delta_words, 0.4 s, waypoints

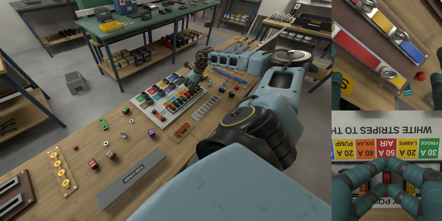R 147 503 599, -17 97 17, 71 0 70, 0, tips 19 -6 130, 19 7 131, -19 6 129, -19 -7 130. L -482 365 -153, 0 100 0, 4 0 100, 112, tips 19 66 131, 19 -66 131, -19 -66 131, -19 66 131. Base. Head -45 51. Camera 1447, 0 77 63, 100 0 0

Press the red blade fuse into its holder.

R right 22 up 13 away 20 tipaway 0t500503499i500496499m500497500r500503500 L up 1 away 1 tipaway 0r500500500 B500500500
